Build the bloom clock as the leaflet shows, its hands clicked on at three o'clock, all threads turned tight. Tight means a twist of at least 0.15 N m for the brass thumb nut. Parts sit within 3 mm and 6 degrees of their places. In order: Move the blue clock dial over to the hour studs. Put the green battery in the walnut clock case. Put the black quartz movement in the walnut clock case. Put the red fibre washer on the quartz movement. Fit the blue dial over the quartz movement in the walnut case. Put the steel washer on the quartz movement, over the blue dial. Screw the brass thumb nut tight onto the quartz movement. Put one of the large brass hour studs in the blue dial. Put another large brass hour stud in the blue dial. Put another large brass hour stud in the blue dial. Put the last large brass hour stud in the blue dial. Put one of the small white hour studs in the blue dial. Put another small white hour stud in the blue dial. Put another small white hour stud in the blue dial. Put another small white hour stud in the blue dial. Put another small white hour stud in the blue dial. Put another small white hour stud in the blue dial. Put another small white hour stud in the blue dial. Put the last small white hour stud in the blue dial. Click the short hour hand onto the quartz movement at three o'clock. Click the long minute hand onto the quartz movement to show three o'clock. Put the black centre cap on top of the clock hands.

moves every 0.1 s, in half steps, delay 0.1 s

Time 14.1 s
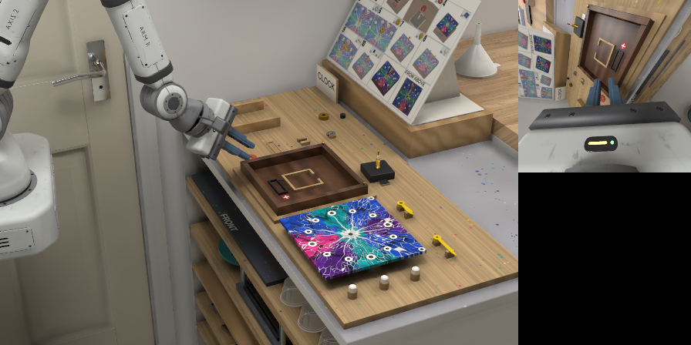C531 R489716630563570533459567438014e415590605

R468506617474484526500
R468510615476486528500
R470514613476488528500
R467520609476490528500
R465524609481492530500
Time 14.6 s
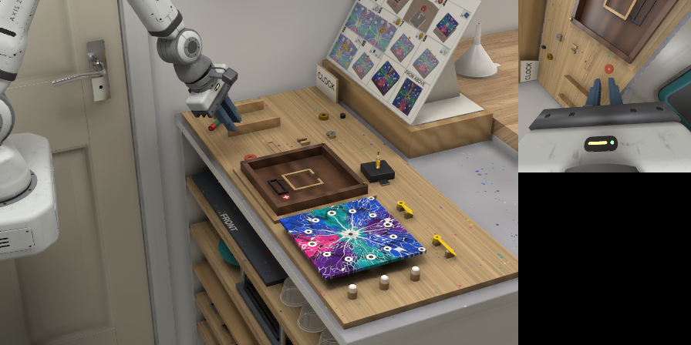C531 R481717660542588521456540420014e409589622

R469526603482494530500
R470526595482494530500
R473526587484494527500
R475524580488496525500
R478524572490498523500
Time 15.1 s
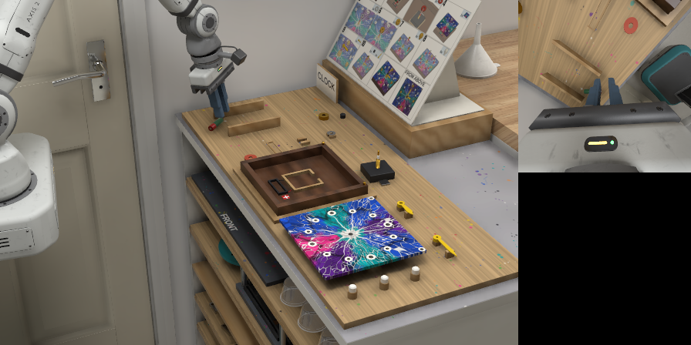C531 R473724686516598507454514412014e414599640

R481524564492498523500
R488518545493498517500
R494508521
hold
hold
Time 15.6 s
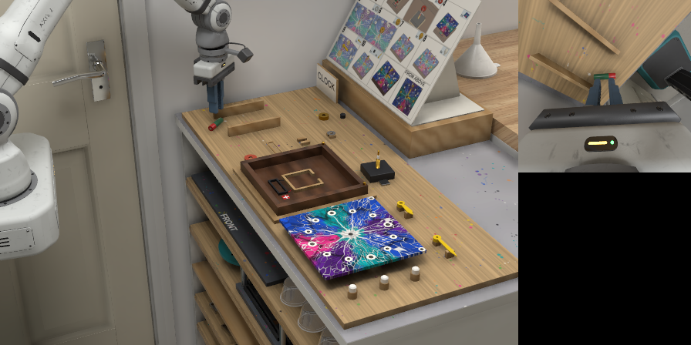C531 R469729700500600500455500411014e418609650

hold
R500500500500508500540
R500500500500542500540
R500502500500580500540
R500504500500600500538
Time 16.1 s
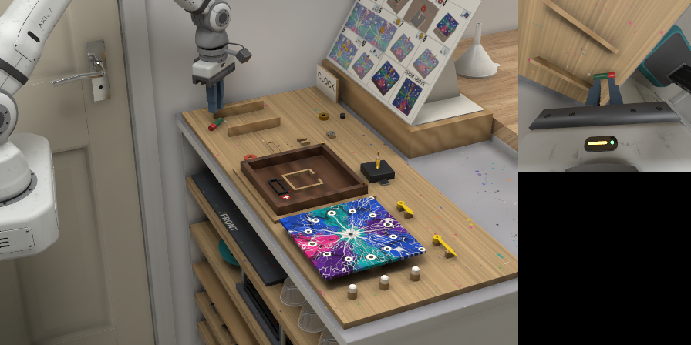C531 R469729700501600500445500417019e418609650

R500502498500604498500
R500502498498604498500
R500502500498606500500
R500504500500606500500
R500502500500604500500
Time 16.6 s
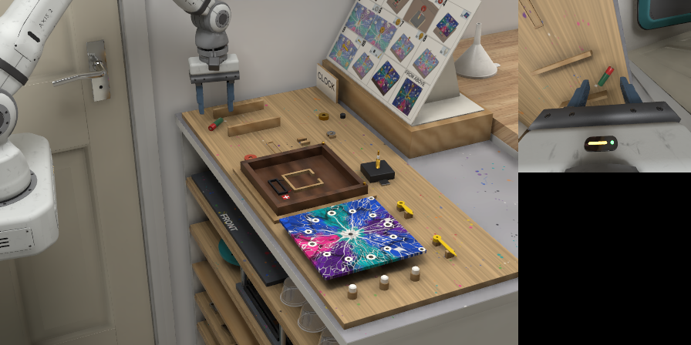C531 R469729700501600499400500493057e419610651

R498502500500604500500
R500502500500604500500
R500502500500604498500
R500502500500606498500
R498502500500606500500
